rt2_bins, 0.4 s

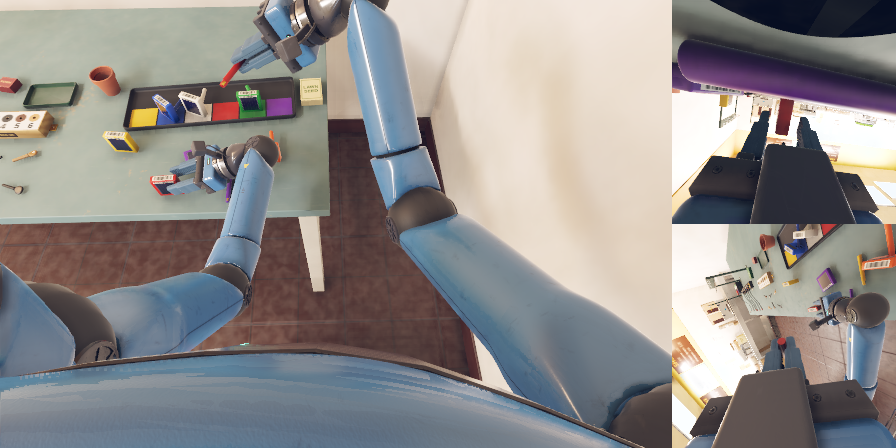R 571 235 336, -5 85 -53, -5 -53 -85, 9. L 495 443 49, -22 91 -34, -97 -24 0, 41. Camera 93 10 733, 45 7 -89, 15 -99 0

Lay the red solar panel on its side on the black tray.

0 128 128 128 128 128 128 255 128 128 128 128 128 128 232
